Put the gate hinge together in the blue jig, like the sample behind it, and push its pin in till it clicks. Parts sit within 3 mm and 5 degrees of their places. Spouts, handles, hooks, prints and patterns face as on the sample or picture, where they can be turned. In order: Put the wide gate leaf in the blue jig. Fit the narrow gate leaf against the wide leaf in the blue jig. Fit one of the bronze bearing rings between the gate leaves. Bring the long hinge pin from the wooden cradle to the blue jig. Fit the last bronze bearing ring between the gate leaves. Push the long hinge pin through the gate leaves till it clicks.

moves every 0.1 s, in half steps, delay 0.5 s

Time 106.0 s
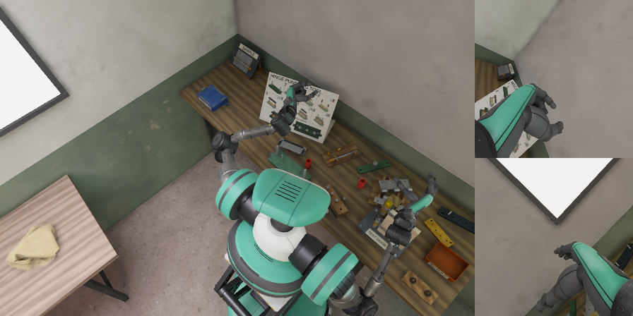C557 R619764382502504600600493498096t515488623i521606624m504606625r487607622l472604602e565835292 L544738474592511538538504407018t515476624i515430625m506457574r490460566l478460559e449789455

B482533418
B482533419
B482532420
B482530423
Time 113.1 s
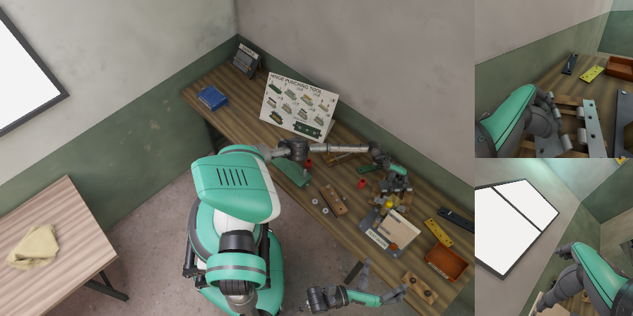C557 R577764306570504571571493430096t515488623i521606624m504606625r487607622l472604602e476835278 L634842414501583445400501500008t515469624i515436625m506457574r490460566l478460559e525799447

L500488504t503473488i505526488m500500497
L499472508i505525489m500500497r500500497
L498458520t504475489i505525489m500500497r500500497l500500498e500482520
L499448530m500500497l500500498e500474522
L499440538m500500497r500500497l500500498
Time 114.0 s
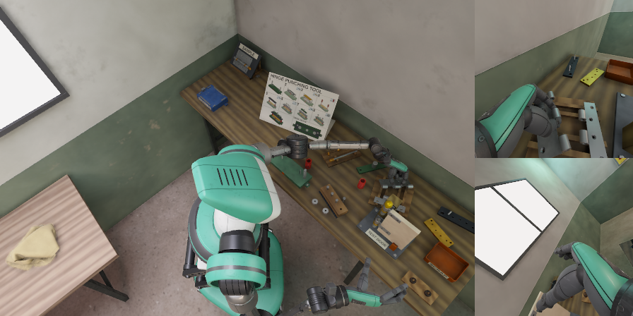C557 R577764306570504571571493430096t515488623i521606624m504606625r487607622l472604602e477835278 L634836418501583445400500500002t515465623i516439624m506456569r490460561l479460555e525796451

L442440543500518500500
L419458551500524500500m500499498r499499499l500499498
L405474552500528500500
L399480551500530500500
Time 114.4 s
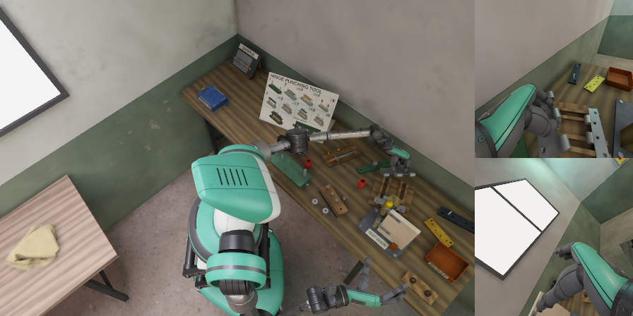C557 R577764306570504571571493430096t515488623i521606624m504606625r487607622l472604602e476834278 L633821425500583445400500501002t515465623i516439624m506456566r490460558l479459553e525790454

L399480551500530500500r500499499e441494555
L401480551500532502500e439486549
L401482551500532502500
L401482551498532502500
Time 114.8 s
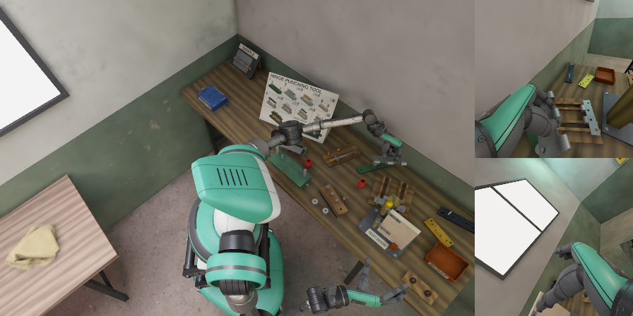C557 R577764306570504571571493430096t515488623i521606624m504606625r487607622l472604602e476835278 L618812435492584446401501516003t515465623i516439624m506455563r490459557l478458551e516790466

L399480553498530500500
L399480553500530500500
L399480551500532502500
L401480551500532502500
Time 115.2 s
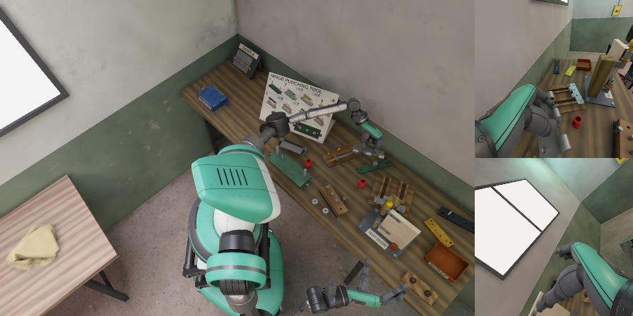C557 R577764306570504571571493430096t515488623i521606624m504606625r487607622l472604602e476835278 L597808446480584449407500537003t515465623i516439624m506455563r490458556l478458551e503788477

L401482551500530500500
L399482551500530500500
L399480551500530502500
L399480551500530502500
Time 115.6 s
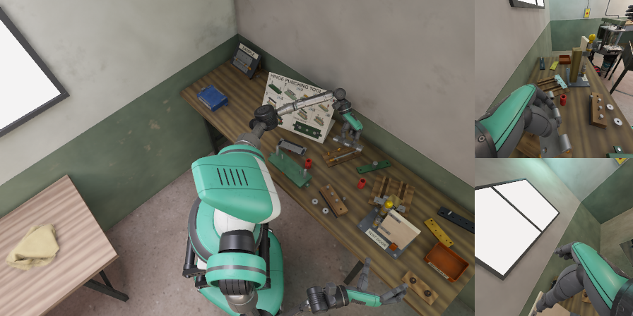C557 R577764306570504571571493430096t515488623i521606624m504606625r487607622l472604602e477835278 L576805457470583454417501556003t515465623i516439624m506455563r490458556l478458551e491783484

L401480549500530500500e449414506
L406480546500530500500
L416482541500526500500
L437488531500518502500
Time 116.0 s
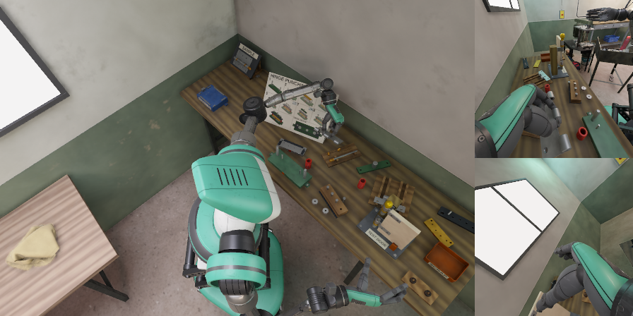C557 R577764306570504571571493430096t515488623i521606624m504606625r487607622l472604602e477835278 L555801469461583462431500572003t515465623i516439624m506455563r490458556l478458551e479773489

L460492521500512502500
L481496510
hold
hold
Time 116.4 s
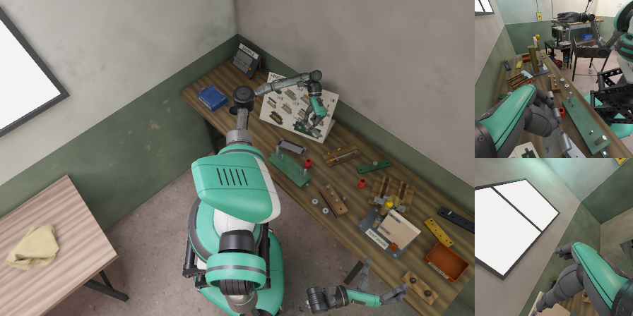C557 R577764306570504571571493430096t515488623i521606624m504606625r487607622l472604602e476835278 L536798479454584470447501585003t515465623i516439624m506455563r490458556l478458551e469757489

hold
B499501500
B497504502
B493509504
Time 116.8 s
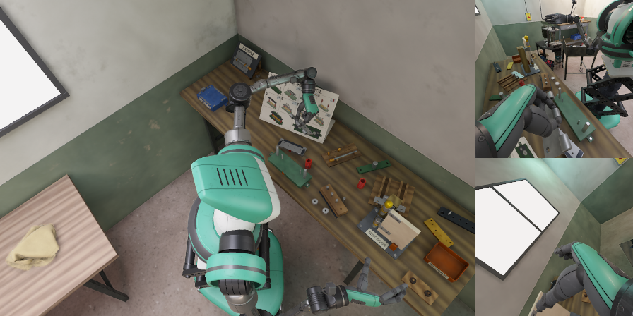C557 R577764306570504571571493430096t515488623i521606624m504606625r487607622l472604602e476835278 L530797481452583473451500587003t515465623i516439624m506455563r490458556l478458551e467754488

B490514506
B486518508
B483522510
B479527512
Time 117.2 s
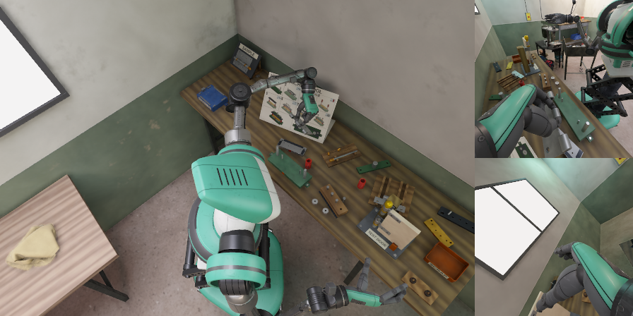C557 R577764307570504571572493430096t515488623i521606624m504606625r487607622l472604602e476835278 L530797482452583473451500587003t515465623i516439624m506455563r490458556l478458551e467754489

B477530513
B474533515
B472536516
B470539517
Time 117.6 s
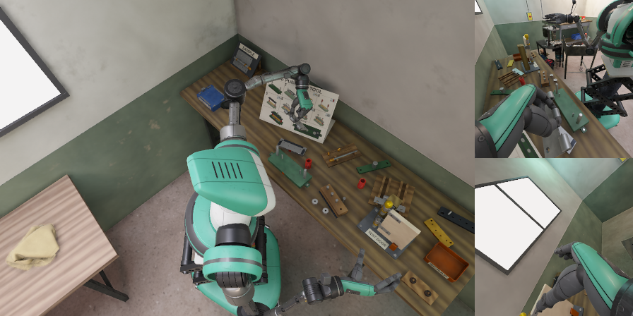C557 R573764317568504573573493432096t515488623i521606624m504606625r487607622l472604602e473835286 L522797491452583472449500586003t515465623i516439624m506455563r490458556l478458551e458754497

B469540518
B468541519
B468542519
B467542519
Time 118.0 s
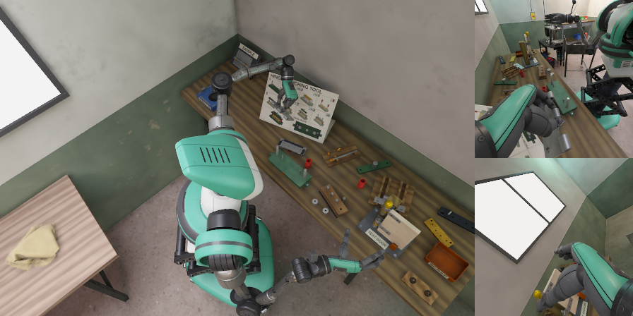C557 R564764337565504576576493435096t515488623i521606624m504606625r487607622l472604602e466835302 L506797509454583470445500584003t515465623i516439624m506455563r490458556l478458551e442754511

B467542519
B468541519
B469540518
B470538517
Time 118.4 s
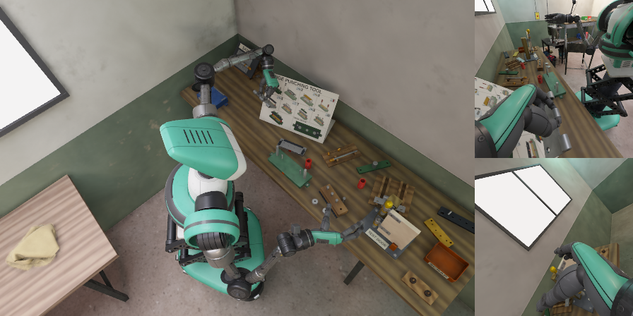C557 R552764361561504579579493440096t515488623i521606624m504606625r487607622l472604602e456835321 L485797529455583467441500581003t515465623i516439624m506455563r490458556l478458551e421754529

B472536516
B475533515
B477530514
B480527512
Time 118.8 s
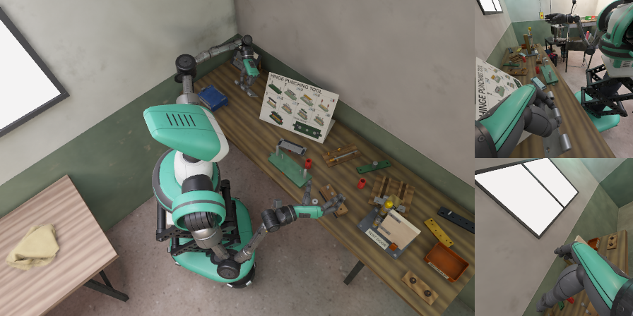C557 R539764385556504583583493444096t515488623i521606624m504606625r487607622l472604602e445835339 L462797549457583464436500577003t515465623i516439624m506455563r490458556l478458551e399754545

B483523510
B486518508
Lt505475490r500499499 B489513506
B493509504
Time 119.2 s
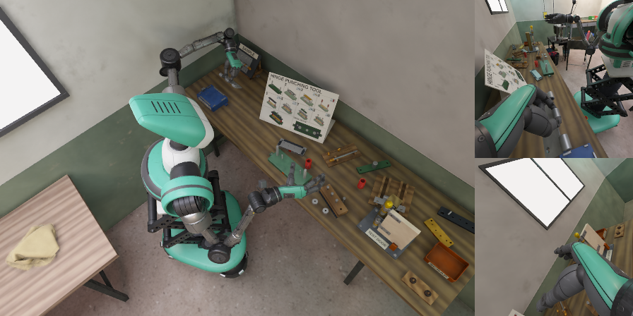C557 R527764404553504585585493448096t515488623i521606624m504606625r487607622l472604602e435835353 L443797564459583463433500574003t515465623i516439624m506455563r490458556l478458551e380754557

hold
hold
hold
hold
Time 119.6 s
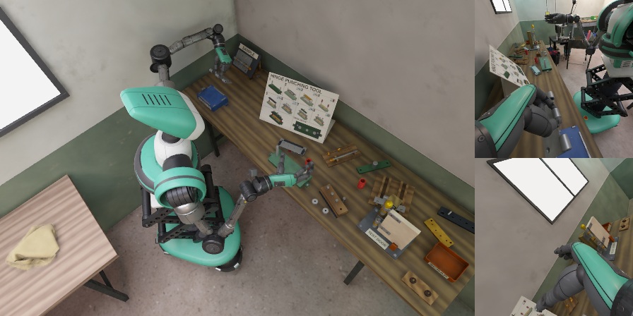C557 R520764414550504586586493450096t515488623i521606624m504606625r487607622l472604602e430835361 L432797573460583461431500573003t515465623i516439624m506455563r490458556l478458551e369754563

hold
hold
Lt502475490
hold
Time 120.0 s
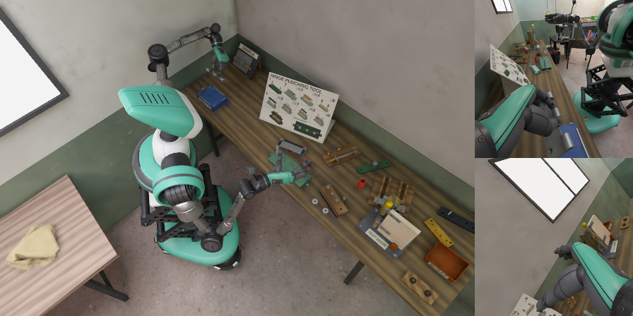C557 R520764415550504586586493450096t515488623i521606624m504606625r487607622l472604602e429835362 L431797573460583462431500572003t517465624i516439624m506455563r490457556l478458550e368754564

hold
hold
L496504504
L491512509500502500500
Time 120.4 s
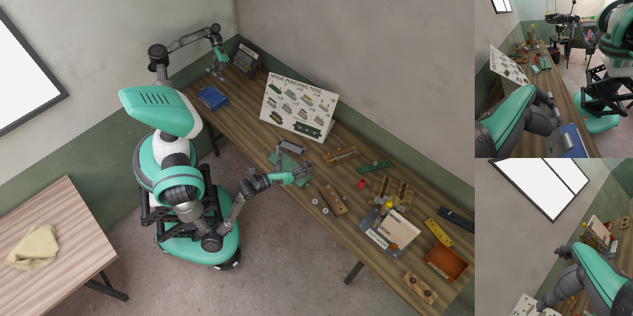C557 R519764415550504586586493450096t515488623i521606624m504606625r487607622l472604602e429835362 L431797573460583462431500572003t517465624i516439624m506455563r490457556l478458550e368754564

L482526519500504500500
L478540526500506500500
L473554532502506500500
L473562532502506498500
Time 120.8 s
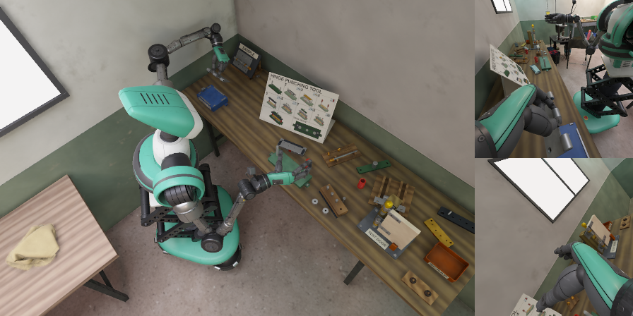C557 R519764415550504586586493450096t515488623i521606624m504606625r487607622l472604602e429835362 L431798573460583462431500572003t516465624i516439624m506455563r490457556l478458550e368754564

L480558522502506498500
L489550511
L496536504
L498524500
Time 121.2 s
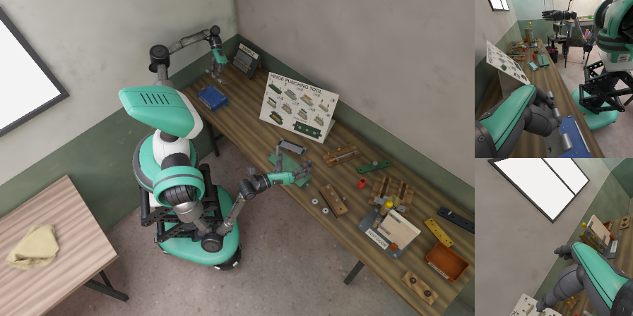C557 R519764415550504586586493450096t515488623i521606624m504606625r487607622l472604602e429835362 L426806579459583463433500575003t516465624i516439624m506455563r490457556l478458550e369757565

L500510498500500500500
hold
L500496500
hold
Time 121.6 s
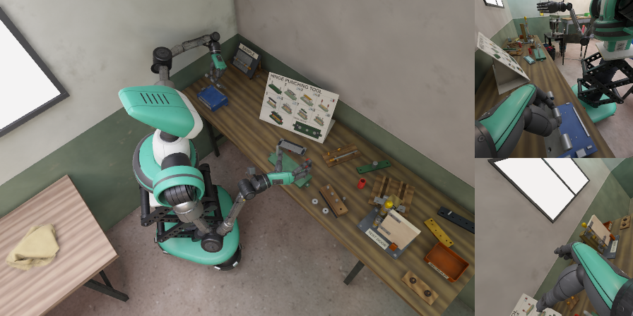C557 R519764415550504586586493450096t515488623i521606624m504606625r487607622l472604602e429835362 L423818582458584464435500576003t516465624i516439624m506455563r490457556l478458550e371760566

hold
hold
hold
L500494498
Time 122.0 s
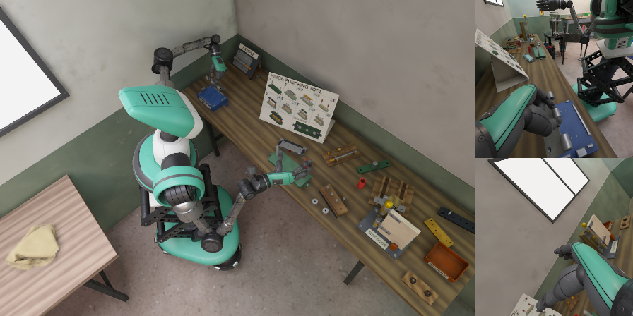C557 R519764415550504586586493450096t515488623i521606624m504606625r487607622l472604602e429835362 L423819582458583464435500576003t516465624i516439624m506455563r490457556l478458550e371761566

hold
L500496500
hold
hold
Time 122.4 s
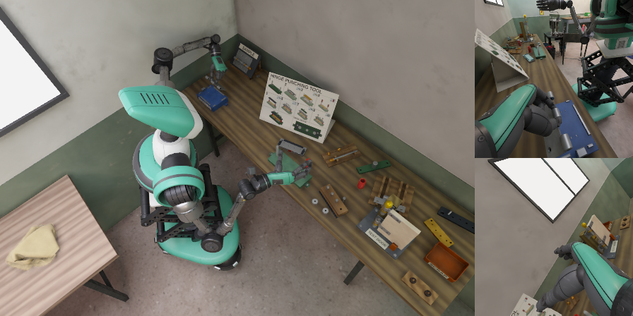C557 R519764415550504586586493450096t515488623i521606624m504606625r487607622l472604602e429835362 L423819582458583464435500576003t516465624i516439624m506455563r490457556l478458550e371761566

L496504496
L493512493
L489518491498500500500
L489520489
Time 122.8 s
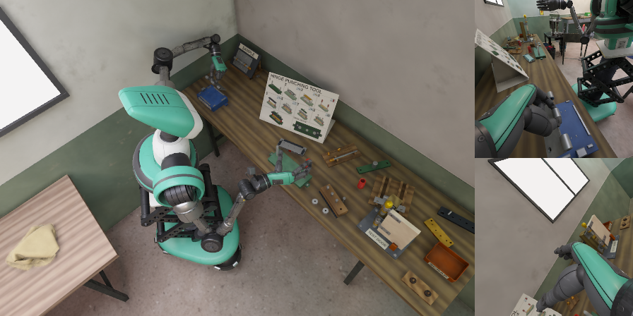C557 R519764415550504586586493450096t515488623i521606624m504606625r487607622l472604602e429835362 L423819582458583464435500576003t516465624i516439624m506455563r490457556l478458550e371761566

L487520489
L489520489
L489520489498500500500
L491522491
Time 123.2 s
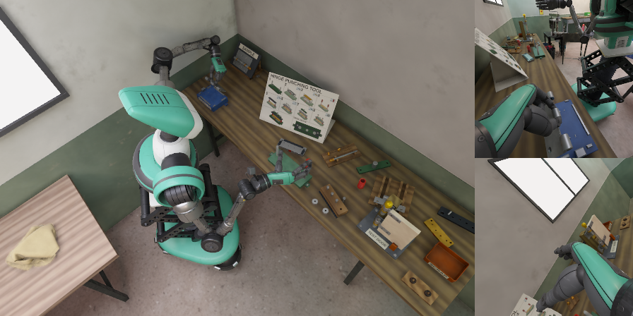C557 R519764415550504586586493450096t515488623i521606624m504606625r487607622l472604602e429835362 L422822581458583464435500576003t516465624i516439624m506455563r490457556l478458550e370760566

L496520496
L498518498
L496520496
L491524493
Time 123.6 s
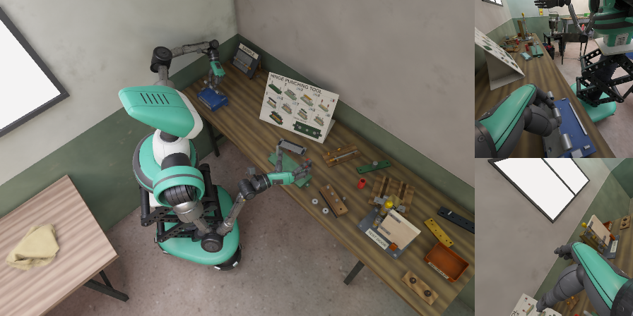C557 R519764415550504586586493450096t515488623i521606624m504606625r487607622l472604602e429835362 L419827579458583463435501576003t516465624i516439624m506455563r490457556l478458550e370759565

L491528491
L493530493
L494528495
L496522498
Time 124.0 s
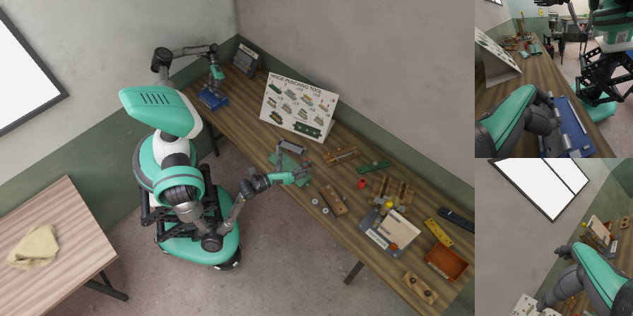C557 R519764415550504586586493450096t515488623i521606624m504606625r487607622l472604602e429835362 L419832578458583463435502576003t516465624i516440624m506455563r490457556l478458550e370760566

L498512500500500500500
hold
hold
hold
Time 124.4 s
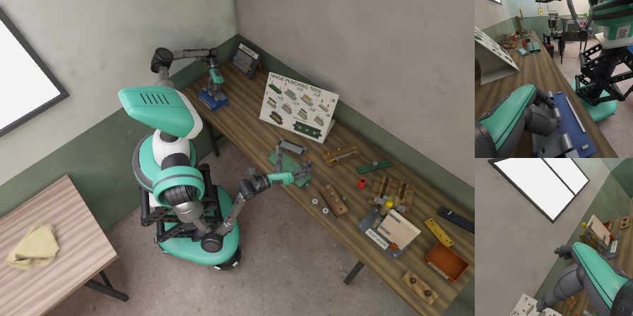C557 R519764415550504586586493450096t515488623i521606624m504606625r487607622l472604602e429835362 L417838576458583463435502576003t516465624i516440624m506455563r490457556l478458550e370761566

L500508500t501487496i502513496
L500508500500500500500t499500500i500501500
Lt500501500i500499500
L498508500t500502500i500499500
Lt500503500i500498500
L498506500t499504500i500498500
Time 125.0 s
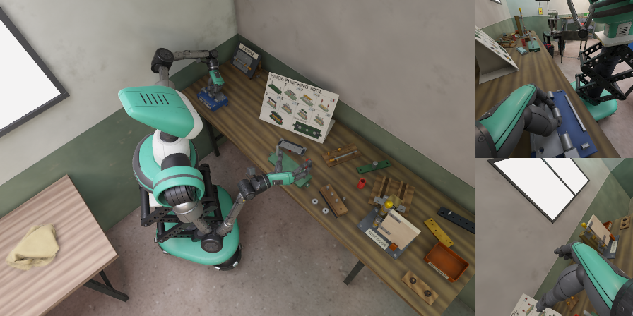C557 R519764415550504586586493450096t515488623i521606624m504606625r487607622l472604602e429835362 L417839576458583463435502576003t517465624i516439625m506455563r490457556l478458550e370762566

L498494500t498511500i499491500m500502503r500501504l500501503
L498478500t497513501i499489501m500503505r500501503
L500452498i499490501m500502507r500502507l501502506
L509434493t499502500i500498500m500500506r500501504l500501503
L539440471500496500500i500502500m500499506l501502504
L571460448502492498500t500498500m500499504r500500502l501501503
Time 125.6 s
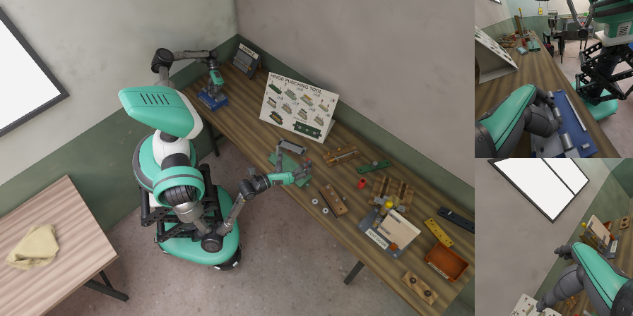C557 R519764415550504586586493450096t515488623i521606624m504606625r487607622l472604602e429835362 L417839576458583463435502576009t517470624i516435625m506456564r490457556l478458551e370761566

L588474438502490498500i500502500r500500502
L590478434502490498500r500500502
L592478434500490498500r500500502l500500501
L592480434502490498500l500500501
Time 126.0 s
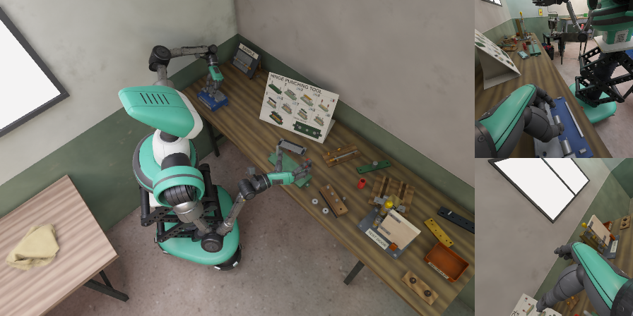C557 R519764415550504586586493450096t515488623i521606624m504606625r487607622l472604602e429835362 L420828574459583463435502576020t515478624i515428625m506457572r490459562l478460556e368756565

L592480434502488498500
L592480432502488498500r500501501
L592480432502488498500
L590482434502490498500
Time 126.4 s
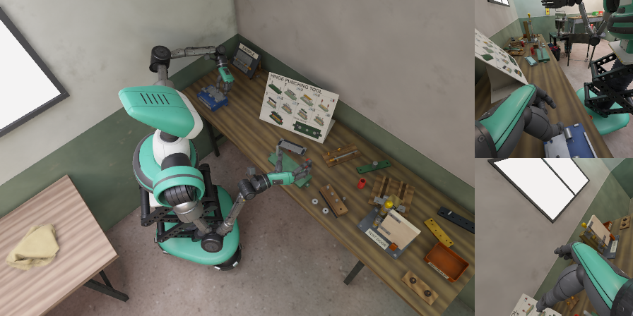C557 R519764415550504586586493450096t515488623i521606624m504606625r487607622l472604602e429835362 L439822560462584462430501571019t515477624i515429625m506457574r490459565l479461559e370759566

L592480434502490498500
L592480434502488498500
L592480434502488498500
L590480434502490498500
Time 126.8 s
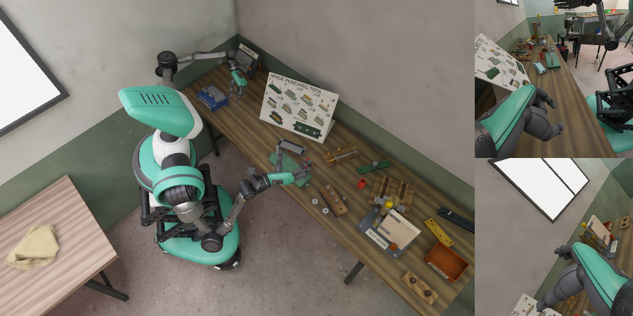C557 R519764415550504586586493450096t515488623i521606624m504606625r487607622l472604602e429835362 L458818545465585460424500566019t515477624i515429625m506457574r490460566l479461559e377771567

L590480434502490498500
L590482434502490498500
L584484437502490498500
L575484444502490498500
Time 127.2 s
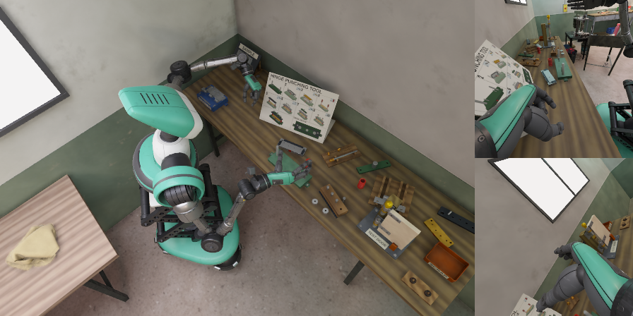C557 R519764415550504586586493450096t515488623i521606624m504606625r487607622l472604602e429835362 L478814531469586459420500560019t515477624i515429625m506457574r490460566l479461559e392785565

L556488461
L534494477500496498500
L515498489
L504500496500498498500
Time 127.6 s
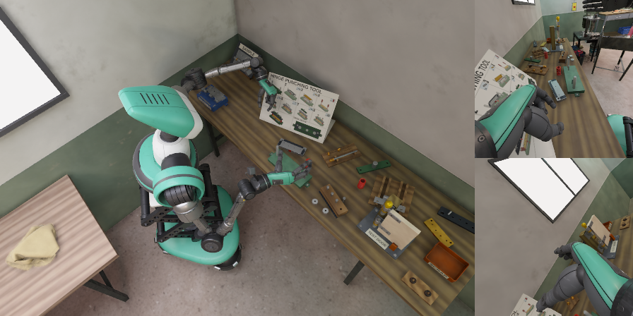C557 R519764415550504586586493450096t515488623i521606624m504606625r487607622l472604602e429835362 L497810517473587458416499554019t515477624i515429625m506457574r490460566l479461559e411791559

hold
hold
hold
hold
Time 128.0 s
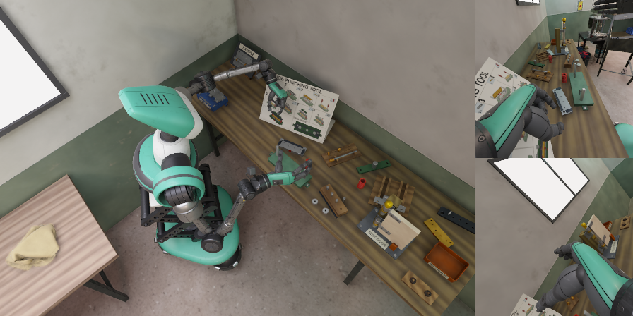C557 R519764415550504586586493450096t515488623i521606624m504606625r487607622l472604602e429835362 L505808511475587458414500551019t515477624i515429625m506457574r490460566l479461559e419792555

L498500502
hold
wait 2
B501498500
B505493499
